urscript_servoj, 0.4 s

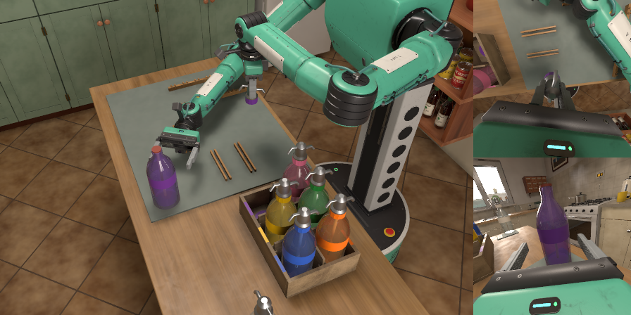R joints 45 13 -54 65 -44 14 -95, 786 64 113, 61 79 0, 79 -61 1, 104. L joints 98 23 -92 108 -83 89 65, 500 19 245, 0 0 -100, -34 -94 0, 27. Torso joints 707. Base. Camera 979 984 1055, -28 -64 -71, -91 42 -2
servoj([0.7939, 0.2224, -0.9454, 1.1419, -0.7694, 0.2397, -1.6565]) # right
rq_move(15) # right
servoj([1.7092, 0.3959, -1.5978, 1.8823, -1.4420, 1.5569, 1.1342]) # left
rq_move(193) # left
set_torso([0.707])
set_base([0.000, 0.000, 0.0000])

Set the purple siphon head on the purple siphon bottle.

servoj([0.8176, 0.1428, -0.9117, 1.0288, -0.7745, 0.2791, -1.6961]) # right
rq_move(254) # left
